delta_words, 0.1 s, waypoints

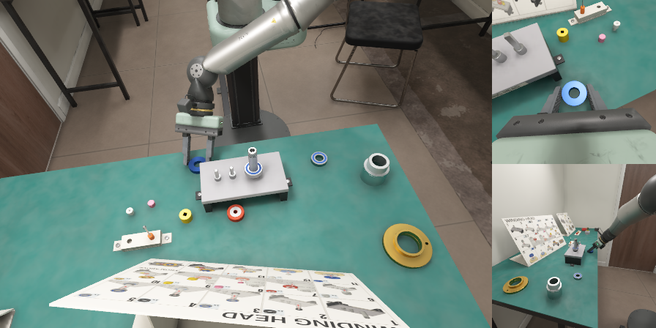R -165 623 487, -14 75 -65, -98 0 21, 48. Base. Camera 643, -5 80 60, 100 6 0

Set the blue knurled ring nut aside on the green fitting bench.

R right 1 up 3 away 2 ccw 1 open 15 B501500500
